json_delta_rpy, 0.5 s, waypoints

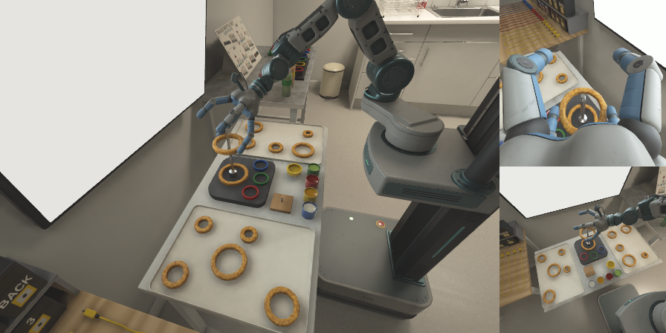R 635 170 236, 50 72 -47, 39 -68 -62, 145, tips 0 -78 158, 78 0 159, 0 86 157, -86 0 157. Base. Camera 351 716 632, 25 -69 -67, -96 -29 -6

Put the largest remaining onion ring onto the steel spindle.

{"arm": {"position": {"x": -0.2, "y": -0.1, "z": -108.8}, "rotation": {"roll": 0.0, "pitch": 0.1, "yaw": -0.1}, "grip": 0.81, "thumb": {"thumb_x": 0.0, "thumb_y": -0.9, "thumb_z": 0.7}, "index": {"index_x": 0.5, "index_y": 0.0, "index_z": -0.5}, "middle": {"middle_x": 0.0, "middle_y": -6.0, "middle_z": 1.2}, "ring": {"ring_x": 5.9, "ring_y": 0.0, "ring_z": 1.1}}, "base": {"forward": 0.1, "left": 0.0, "turn_left": 0.0}}
